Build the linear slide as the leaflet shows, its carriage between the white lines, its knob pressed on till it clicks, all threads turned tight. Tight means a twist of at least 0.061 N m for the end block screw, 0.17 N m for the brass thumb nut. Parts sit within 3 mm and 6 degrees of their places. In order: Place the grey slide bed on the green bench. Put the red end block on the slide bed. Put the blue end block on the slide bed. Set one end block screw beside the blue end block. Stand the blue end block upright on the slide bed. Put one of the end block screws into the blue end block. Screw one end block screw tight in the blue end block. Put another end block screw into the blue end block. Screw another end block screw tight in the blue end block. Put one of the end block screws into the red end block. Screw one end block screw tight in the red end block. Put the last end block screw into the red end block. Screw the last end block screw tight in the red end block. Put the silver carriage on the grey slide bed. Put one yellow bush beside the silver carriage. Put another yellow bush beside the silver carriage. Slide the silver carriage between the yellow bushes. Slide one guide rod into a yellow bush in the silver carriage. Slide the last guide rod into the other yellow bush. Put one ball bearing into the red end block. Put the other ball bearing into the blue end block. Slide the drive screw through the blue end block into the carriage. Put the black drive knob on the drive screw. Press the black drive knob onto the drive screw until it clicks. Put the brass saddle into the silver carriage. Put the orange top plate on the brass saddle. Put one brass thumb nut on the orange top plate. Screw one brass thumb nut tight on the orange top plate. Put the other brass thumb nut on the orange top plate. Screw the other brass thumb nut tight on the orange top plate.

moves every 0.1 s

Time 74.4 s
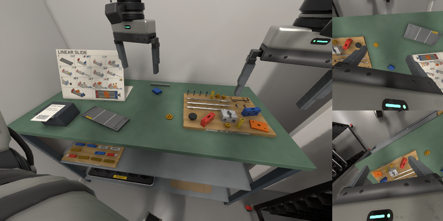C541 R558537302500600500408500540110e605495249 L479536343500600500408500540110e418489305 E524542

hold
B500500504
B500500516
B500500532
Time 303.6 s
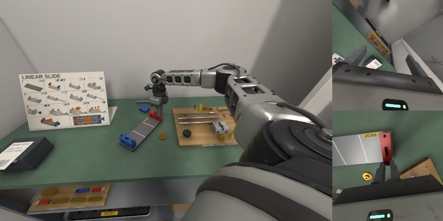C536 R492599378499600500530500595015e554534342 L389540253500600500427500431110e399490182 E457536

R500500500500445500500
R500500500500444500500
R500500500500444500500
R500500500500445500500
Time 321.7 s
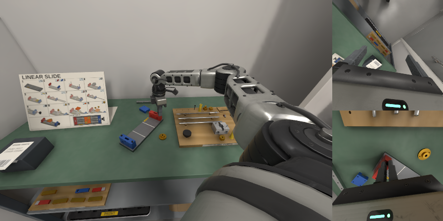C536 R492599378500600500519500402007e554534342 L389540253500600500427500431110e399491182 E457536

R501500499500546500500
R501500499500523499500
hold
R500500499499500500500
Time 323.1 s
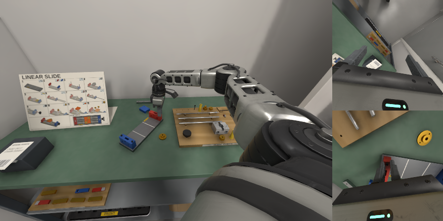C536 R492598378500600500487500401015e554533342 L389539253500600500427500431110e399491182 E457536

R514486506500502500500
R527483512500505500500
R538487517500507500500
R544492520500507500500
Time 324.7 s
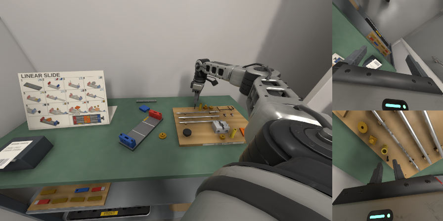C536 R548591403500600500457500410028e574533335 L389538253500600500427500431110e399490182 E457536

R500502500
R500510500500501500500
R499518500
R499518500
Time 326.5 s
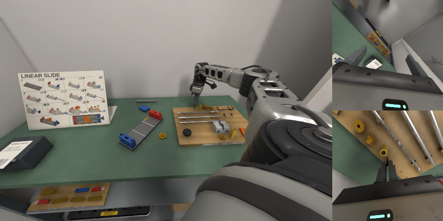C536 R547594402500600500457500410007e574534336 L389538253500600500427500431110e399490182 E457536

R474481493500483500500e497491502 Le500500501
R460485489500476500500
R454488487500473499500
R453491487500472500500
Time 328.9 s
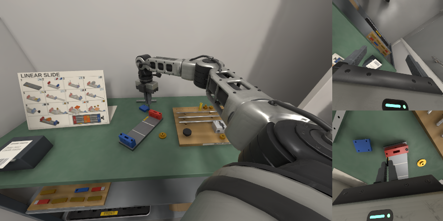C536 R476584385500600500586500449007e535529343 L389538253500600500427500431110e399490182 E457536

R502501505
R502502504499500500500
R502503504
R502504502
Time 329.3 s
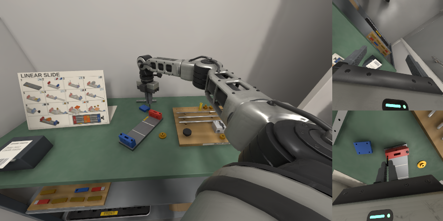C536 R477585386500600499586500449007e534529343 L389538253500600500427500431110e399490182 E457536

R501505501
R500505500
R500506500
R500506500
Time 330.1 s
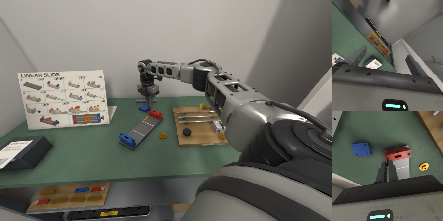C536 R477590386500600499586500449007e534531343 L389538253500600500427500431110e399490182 E457536

R500506500
R500506500
R500506500
R500506500
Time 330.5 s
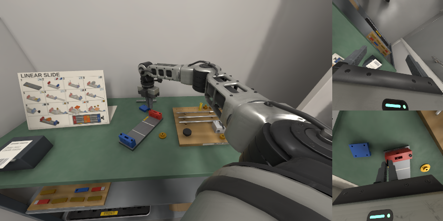C536 R477592386500600499586500449007e534532343 L389538253500600500427500431110e399490182 E457536

R500505500
R500505500
R500506500
R500506500
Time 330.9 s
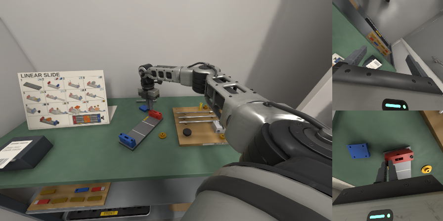C536 R477595386500600499586500449007e534534343 L389538253500600500427500431110e399490182 E457536

R500506501
R500505500
R500505500
hold
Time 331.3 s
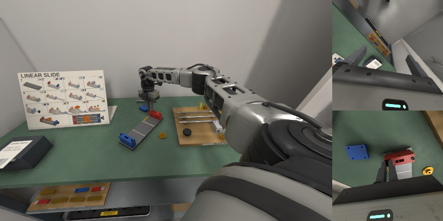C536 R477597386500600499586499449007e534535343 L389538253500600500427500431110e399490182 E457536

R500501500
hold
hold
R500500500500524500500
R500500500500548500500
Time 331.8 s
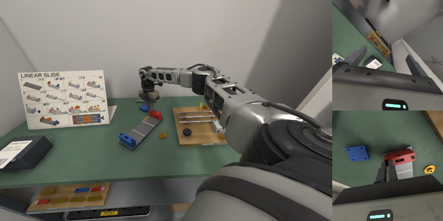C536 R477597386500600499578500437007e534535343 L389538253500600500427500431110e399490182 E457536

R500500500500556500500
R500500500500556499500
R500500500499557499500
R500500500499553499500
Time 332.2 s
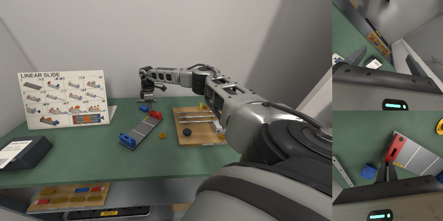C536 R477597387500600499504499400007e534535343 L389538253500600500427500431110e399490182 E457536

R500500500500533500500
R500500500500512500500
hold
hold
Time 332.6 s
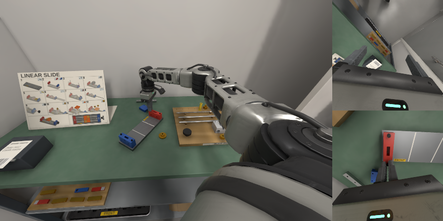C536 R477597387500600499475499403007e534535343 L389538253500600500427500431110e399490182 E457536

R500500499500500500510
R500500499500500500508
hold
hold
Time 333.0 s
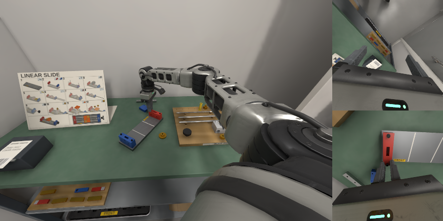C536 R477597386500600499475499403015e534535343 L389538253500600500427500431110e399490182 E457536

R500500501500487500500
R500500501500465500500
R500500500500450500500
R500500499500446501500
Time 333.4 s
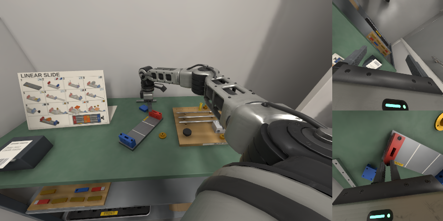C536 R477597387500600499519499402015e534535343 L389538253500600500427500431110e399490182 E457536

R500500500500445501500
R501500500501445500500
R500500500501445500500e500498500
R500500500500445500500
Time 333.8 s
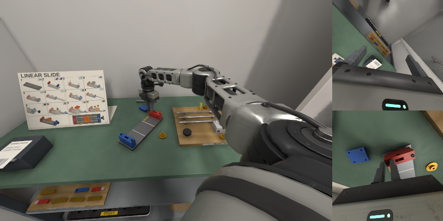C536 R477597386500600500585500448015e534535343 L389538253500600500427500431110e399490182 E457536

R500501500500445500500
R500501500500445501500
R500500500500444501500
R500500500501444500500
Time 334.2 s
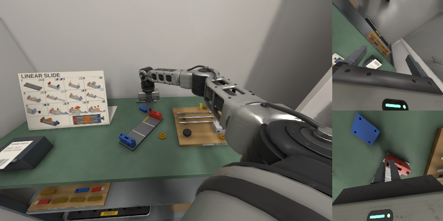C536 R477598386500600499598501518015e534536343 L389539253500600500427500431110e399491182 E457536

R500500500501445500500
R500499500500445500500
R500500500500445500500
R500500500500445501500
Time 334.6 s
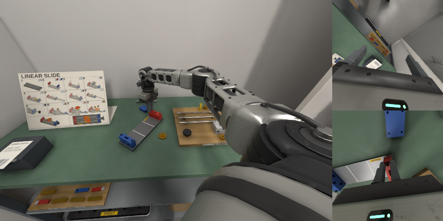C536 R477598386500600500543500590015e534536343 L389539253500600500427500431110e399491182 E457536

R500500500500445501500
R500500501500445500500
R500500500500445500500
R500500500500445500500e500497500
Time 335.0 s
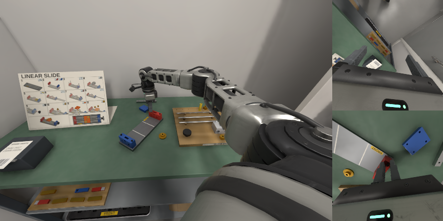C536 R477598386500600500463500593015e534537343 L389539253500600500427500431110e399491182 E457536

R500500500500445500500
R500499500500444500500
R500500500500457500485
R500501500500480500500
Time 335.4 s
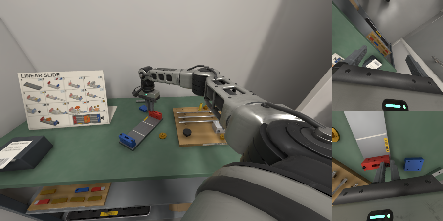C536 R477597387500600500409500541013e534536343 L389538253500600500427500431110e399490182 E457536

R500500500500495500500
hold
R500500500500513500500
R500500500500535500500
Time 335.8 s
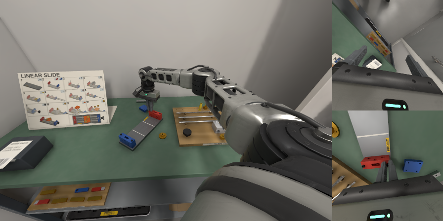C536 R477597387500600500410500543007e534536343 L389538253500600500427500431110e399490182 E457536

R500500500500550500500
R500500500500554500500
R500500500500555500500
R500500500500555500500
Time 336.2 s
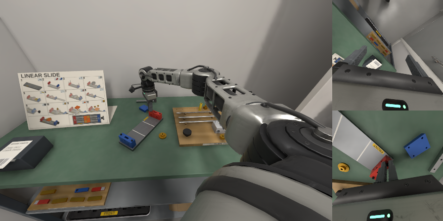C536 R477597387500600500467500594007e534536343 L389538253500600500427500431110e399490182 E457536

R500500500500555500500
R500500500500555500500e498496501
R500500500500555500500
R500500500500556500500
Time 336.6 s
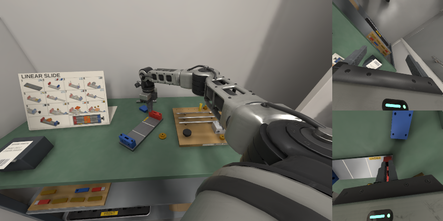C536 R477598387500600500548500588007e534536343 L389539253500600500427500431110e399491182 E457536

R500500500500556500500
R500500500500555500500
R500500500500555500500
R500500500500555500500
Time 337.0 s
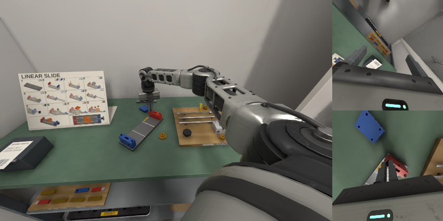C536 R477598387500600500597500523007e535536343 L389539253500600500427500431110e399491182 E457536

R500500500500555500500
R500500500500555500500
R500500500500555500500
R500500500500555500500
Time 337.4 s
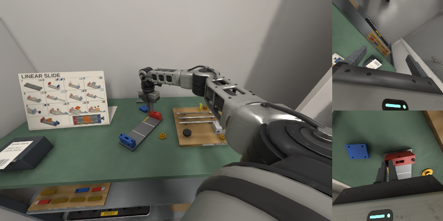C536 R477598387500600500583500444007e535536343 L389539253500600500427500431110e399491182 E457536

R500500500499555500500
R500500500500556500500e500495500
R500500500500556500500
R500500500500555500500
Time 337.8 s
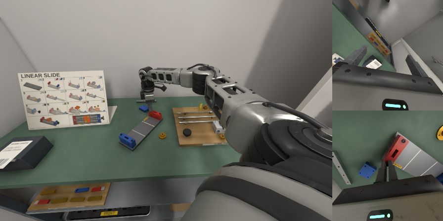C536 R477597387500600500513500401007e534534343 L389538253500600500427500431110e399490182 E457536

R500500500500542500500
R500500500500520500500
R500500500500506500500
hold
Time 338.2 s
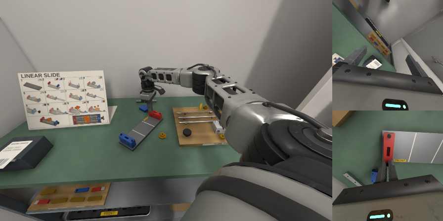C536 R477598387500600500475500403007e534534343 L389538253500600500427500431110e399490182 E457536

hold
R500500500500499500510
R500500500500499500508
R500500500500500500500
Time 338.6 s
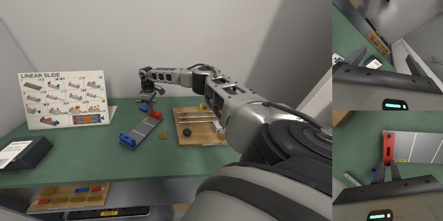C536 R477598387500600500475500403016e534534343 L389538253500600500427500431110e399490182 E457536

hold
R500500500500488500500
R500500500500465500500
R500500500500450500500
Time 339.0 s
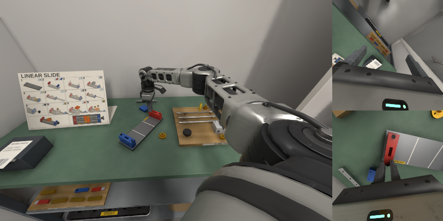C536 R477598387500600500499500400015e534535343 L389538253500600500427500431110e399490182 E457536

R500500500500446500500
R500500500500445500500
R500500500500445500500
R500500500500445500500
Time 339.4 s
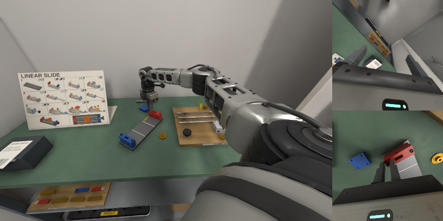C536 R477597387500600500573500431015e534535343 L389538253500600500427500431110e399490182 E457536

R500500500500444500500
R500500500500444500500
R500500500500445500500
R500500500500445500500
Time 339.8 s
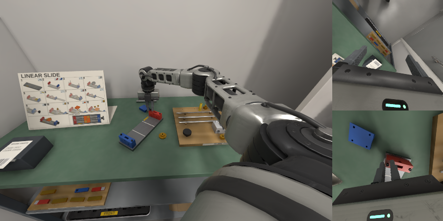C536 R477597387500600500600500508015e534536343 L389538253500600500427500431110e399490182 E457536

R500500500500445500500
R500500500500445500500
R500500500500445500500
R500500500500445500500
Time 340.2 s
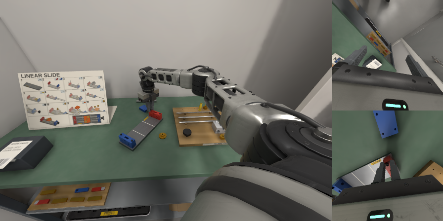C536 R477597387500600500561500579015e534536343 L389538253500600500427500431110e399490182 E457536

R499500500500445500500
R499500500500445500500e499496500
R500500500500444500500
R500499500500444501500
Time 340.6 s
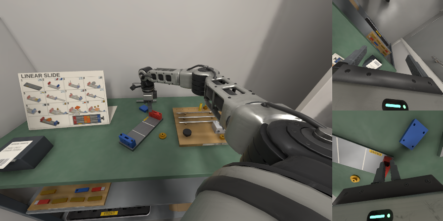C536 R477598387500600500482500598015e534535343 L389538253500600500427500431110e399490182 E457536

R501500500500445500500
R500500500500445500500
R500500500500445500500
R500500500500458500485
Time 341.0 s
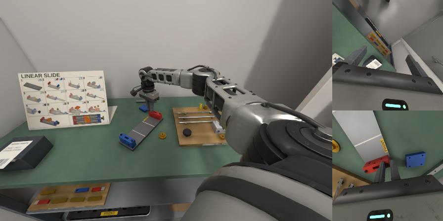C536 R477598387500600500415500553015e535536343 L389538253500600500427500431110e399491182 E457536

R500500500500480500500
hold
R500500500500499500500
R500500500500512500500
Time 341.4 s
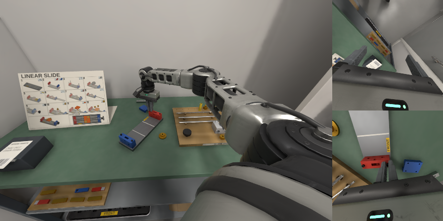C536 R477598387500600500407500536007e535536343 L389538253500600500427500431110e399491182 E457536

R500500500500535500500
R500500500500550500500
R500500500500555500500
R500500500500555500500
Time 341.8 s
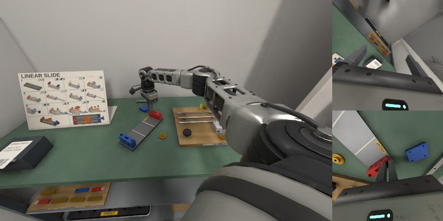C536 R477598387500600500448500586007e535536343 L389538253500600500427500431110e399491182 E457536

R500500500500555500500
R500500500500555500500
R500500500500555500500e500496500
R500500500500555500500
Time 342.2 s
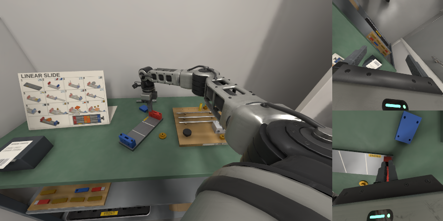C536 R477597387500600500529500596007e534535343 L389538253500600500427500431110e399490182 E457536

R500500500500555500500
R500500500500556500500
R500500500500556500500
R500500500500555500500
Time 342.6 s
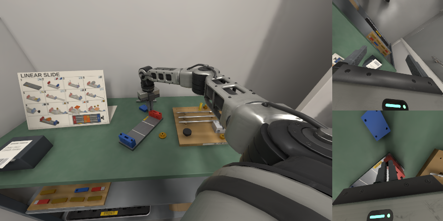C536 R477597387500600500590500543007e534535343 L389538253500600500427500431110e399490182 E457536

R500500499500555500500
R500500499500555500500
R500500499500555500500
R500500500500555500500
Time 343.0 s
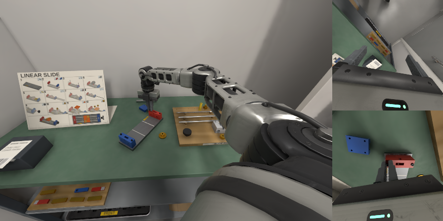C536 R477597387500600500592500462007e534535343 L389538253500600500427500431110e399490182 E457536

R500500500500555500500
R500500500500555500500
R500500500500555500500
R500500500500555500500e500495500
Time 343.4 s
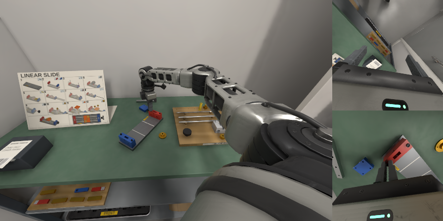C536 R477597387500600500534500406007e534535343 L389538253500600500427500431110e399490182 E457536

R500500500500556500500
R499500500500543500500
R499500500500520500500
R499500500500505500500
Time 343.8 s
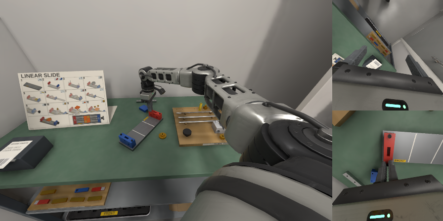C536 R477597387500600500475500403007e534534343 L389538253500600500427500431110e399490182 E457536

hold
hold
R500500500500500501510
R500500500500500501508
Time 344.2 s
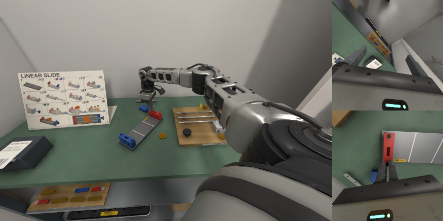C536 R477597387500600500475500403017e534534343 L389538253500600500427500431110e399490182 E457536

R500500500
hold
R500500500500488499500
R501500500500465500500
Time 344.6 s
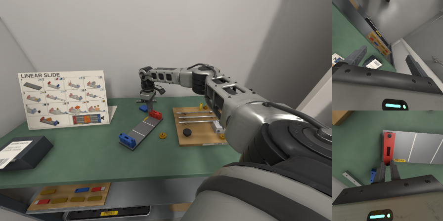C536 R477597387500600500482500402015e534534343 L389538253500600500427500431110e399490182 E457536

R500500500500450500500
R500500500501446500500
R500500500500445500500
R500500500500445500500
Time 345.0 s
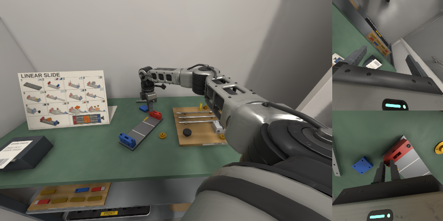C536 R477597387500600500557500418015e534535343 L389538253500600500427500431110e399490182 E457536

R500500500500445500500
R500500500500444500500
R500500500500445500500
R500500500500445500500
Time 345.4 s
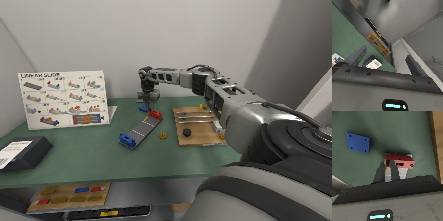C536 R477597387500600500599500487015e534535343 L389538253500600500427500431110e399490182 E457536

R500500500500445500500
R500500500500445500500
R500500500500444500500
R500500500500444500500
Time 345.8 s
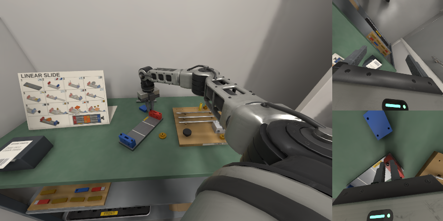C536 R477597387500600500576500565015e534536343 L389538253500600500427500431110e399490182 E457536

R500500500500445501500
R500500500500445501500
R500500500500445500500e500496500
R500500500500445500500
